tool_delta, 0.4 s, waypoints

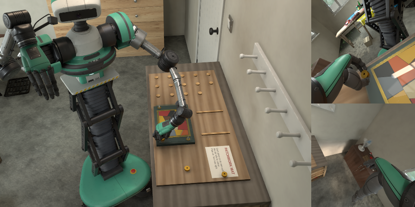R -374 628 823, 0 100 0, 54 0 -84, 96, tips 15 -12 123, 21 106 124, 4 106 125, -13 107 122, -28 104 102. L -9 1260 1152, -5 100 1, 100 5 7, 24, tips 16 -26 124, 24 -64 125, 6 -65 126, -10 -40 64, -21 -39 58. Base. Camera 1319, -2 66 75, 100 4 0

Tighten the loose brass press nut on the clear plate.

R499500500 L499500500500500500481t500481495i498511498m499511496r500500500l500499500 B500500500
